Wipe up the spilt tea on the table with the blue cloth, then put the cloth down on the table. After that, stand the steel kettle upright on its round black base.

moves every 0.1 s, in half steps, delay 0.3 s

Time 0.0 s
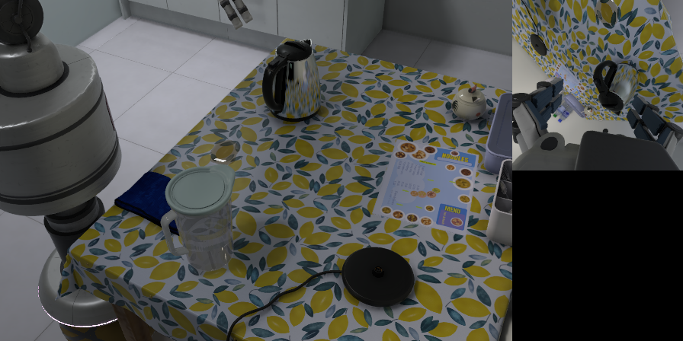C542 R480660566546583469491539592120e405549549

hold
R496502495500502500500
R493506488502508499494
R484514474502516496500
R476520460503522495491
R464528446505528493500
R460532437505536491492
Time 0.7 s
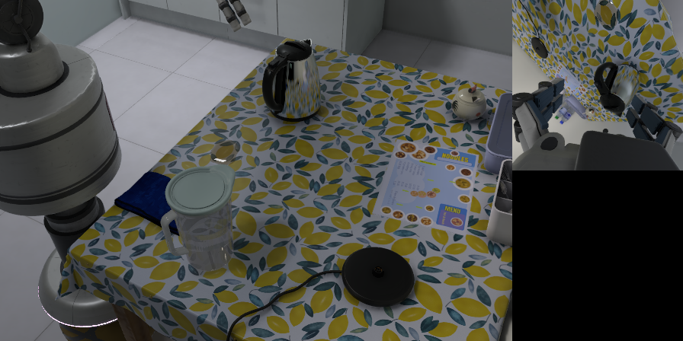C542 R479660565546583468495538592115e405549549

R457534434504538492500
R457536434504538492491
R456536433505540491500
R455536431505540491491
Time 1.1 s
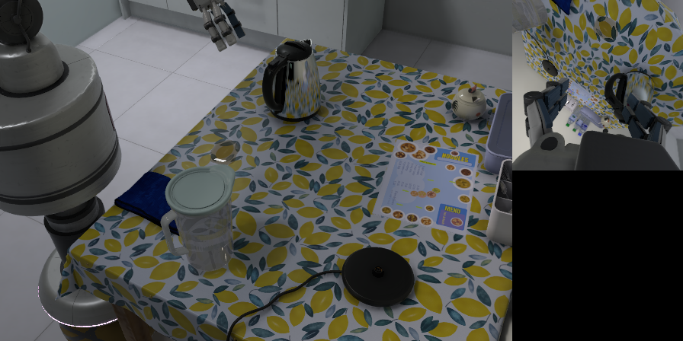C542 R472666553543582461518535592104e406548548

R456536433507540492500
R456536433507540492492
R456536433505538491500
R456536433504538492492
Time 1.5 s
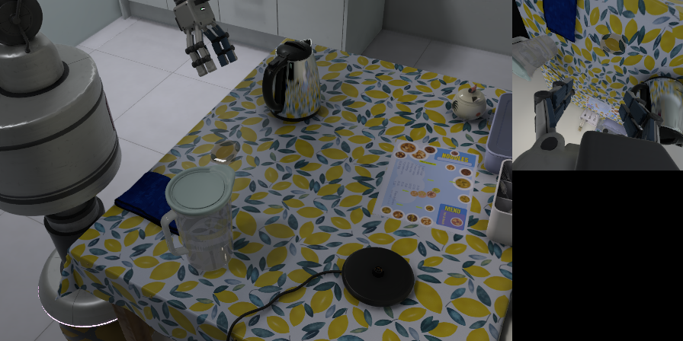C542 R463674539536581453545529585092e408549547

R457536434505538493500
R457538434507540492493
R456538436505540491500
R457538437504540492495
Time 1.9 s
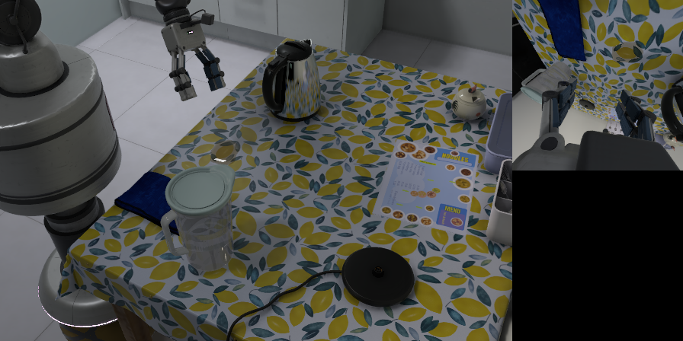C542 R454681525527581448568522570081e413552545

R457540437505538491500
R460542437505538491496
R459542440505538491500
R461544442507540492497
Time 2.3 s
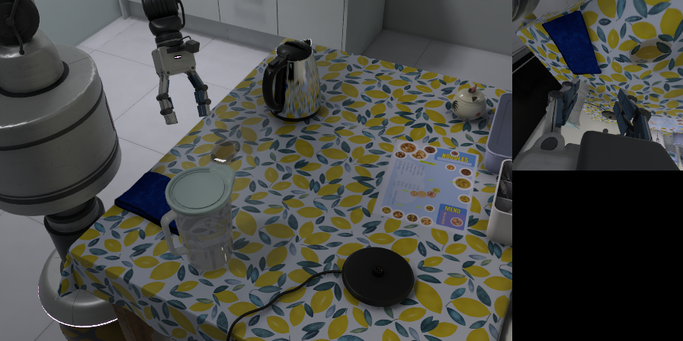C542 R445690512516582445586515548073e420556542

R462546443507540492500
R462548443505538491500
R465546451504536492500
R469542458505532493500
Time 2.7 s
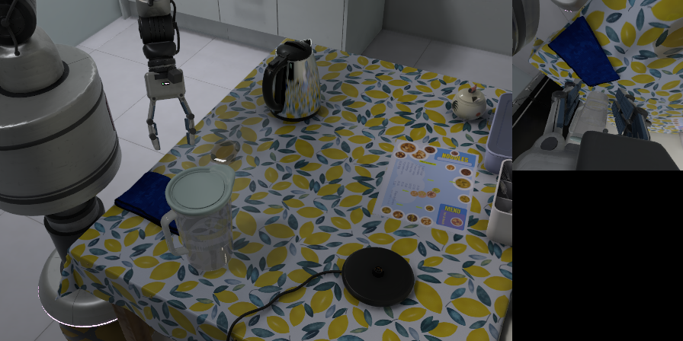C542 R437699499506584445597507522067e428562535

R479534468503524495500
R485524479502516496500
R492514491500510497500
hold
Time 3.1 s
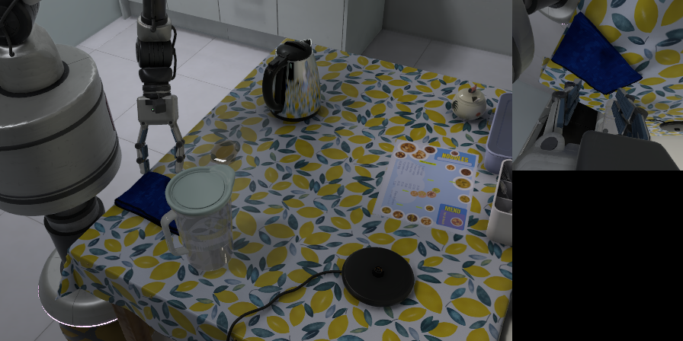C542 R430708489498585448600502498067e437571525

R502500499
hold
hold
hold
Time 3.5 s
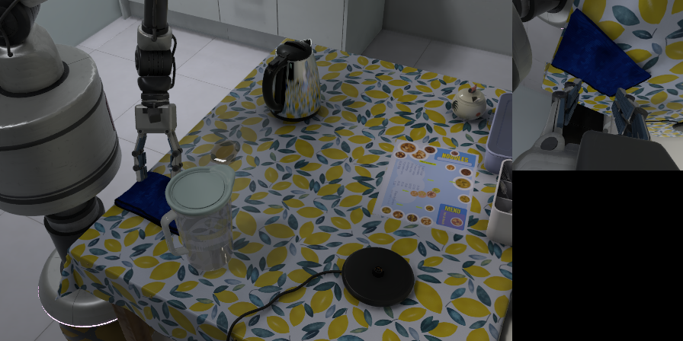C542 R428711487496586449600500492067e440574521

R500510497
R499522493
R498538488
R499546486
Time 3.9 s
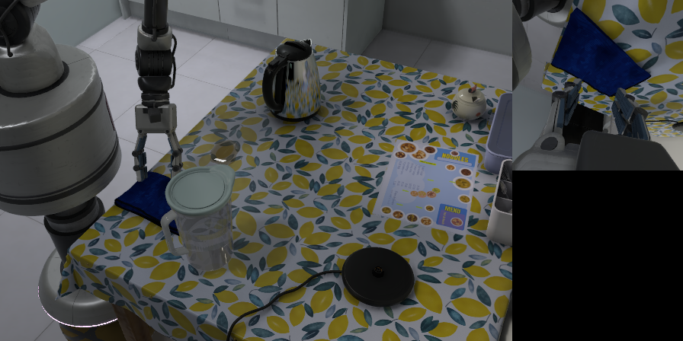C542 R429711487496586449600500492067e439574521

R500548487
R501544492
R499534496
R499524498
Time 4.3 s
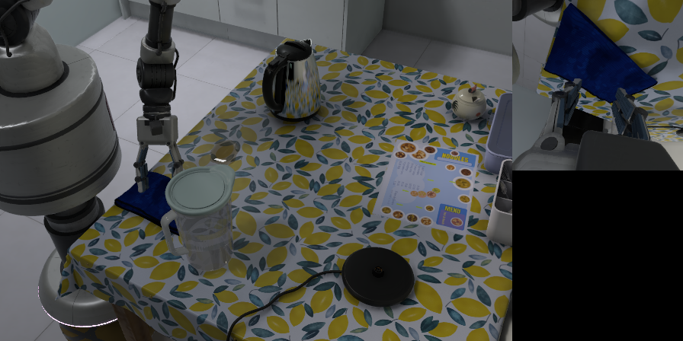C542 R428719485496586448600500492067e443582519

R500514500
hold
hold
R500502500500500500490
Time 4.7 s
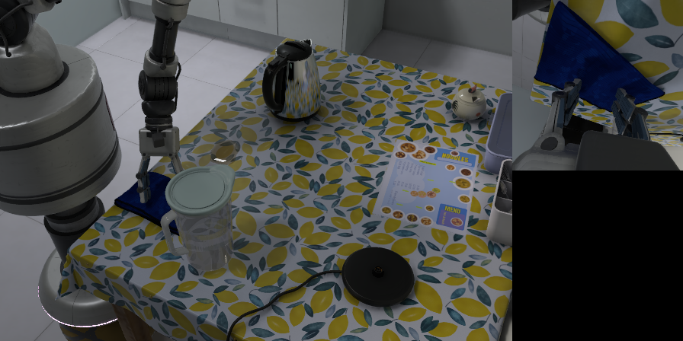C542 R428726484496586448600500492067e447590517

R500500500500500500490
R500502500500500500490
R500502500500500500490
R500502500500500500490
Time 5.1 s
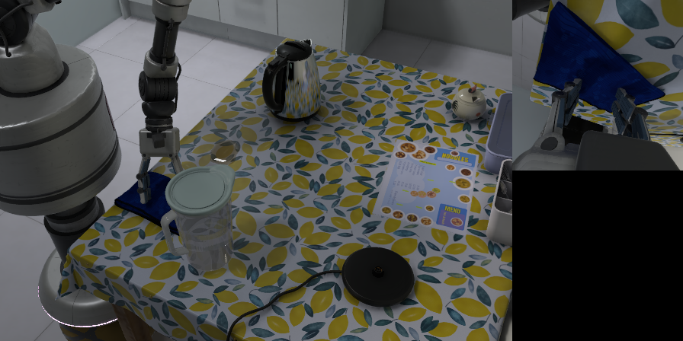C542 R428726484496586448600500492065e447590517

R502504499500500500490
R502504499502500499490
R502504499502500499490
R500504500500500500490
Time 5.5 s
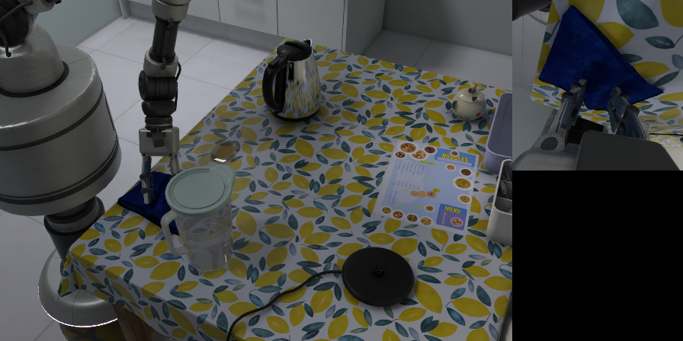C542 R428725484496586448600500492046e447590518

R502504499500500500490
R502504499500500500490
R502504499499500498490
R500504500499500498490
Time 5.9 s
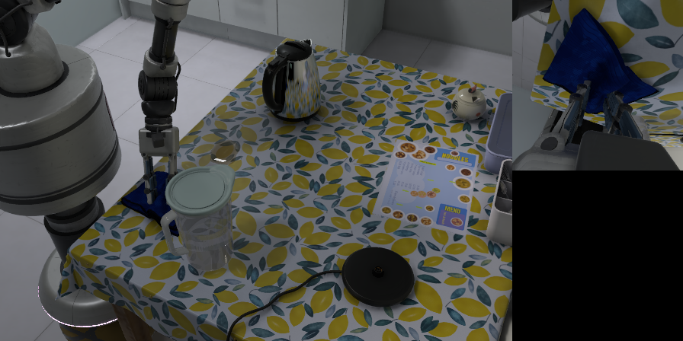C542 R428725484496586449600500492031e447590517

R500504500500500500491
R502504499500500500492
R502502499500500500495
R501502502
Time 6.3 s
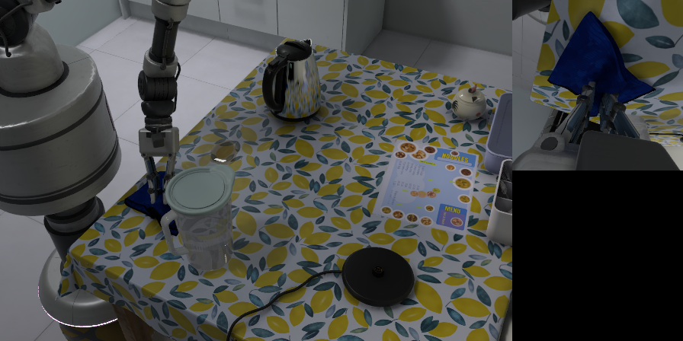C542 R428725484496586449600500492012e447590517

hold
hold
hold
hold
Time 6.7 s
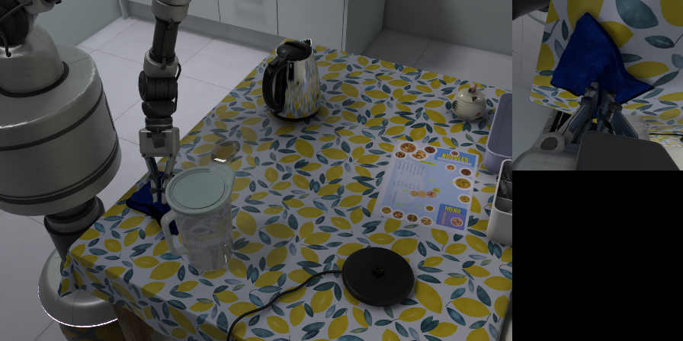C542 R428725484496586449600500492006e447590517

hold
hold
hold
hold
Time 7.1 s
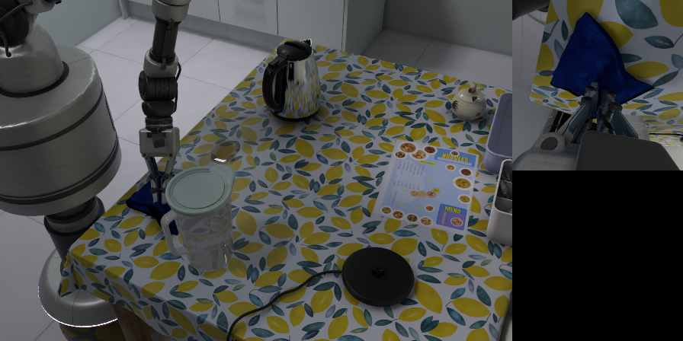C542 R428725484496586449600500492006e447590517

hold
hold
hold
hold
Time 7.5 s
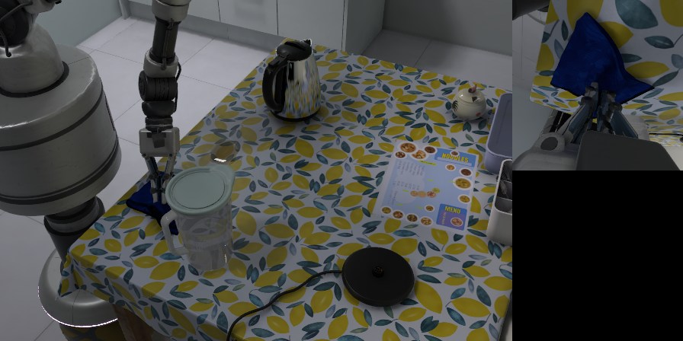C542 R428725484496586449600500492006e447590517

hold
hold
hold
hold
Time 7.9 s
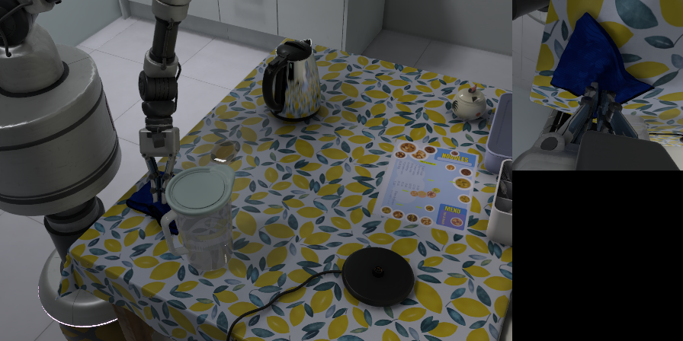C542 R428725484496586449600500492006e447590517

hold
hold
hold
hold
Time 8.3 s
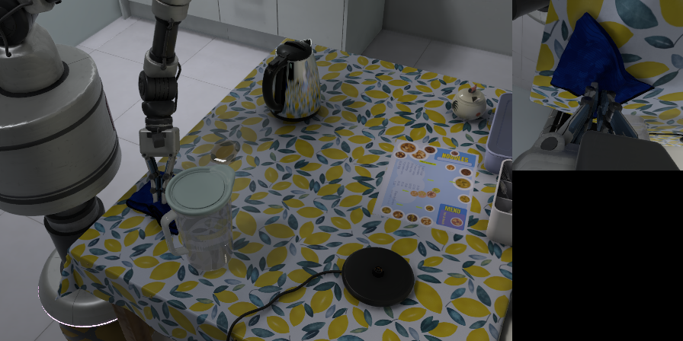C542 R428725484496586449600500492006e447590517

hold
hold
hold
hold
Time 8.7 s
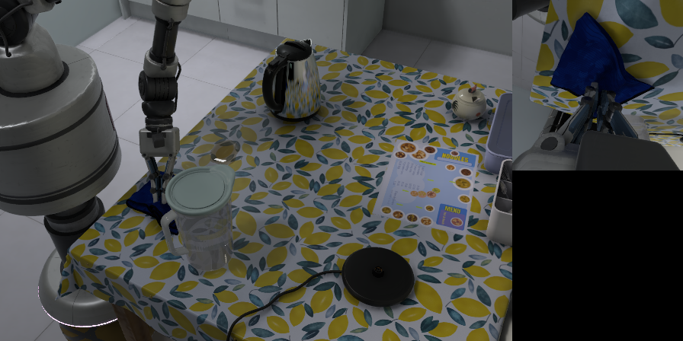C542 R428725484496586449600500492006e447590517

hold
hold
hold
hold
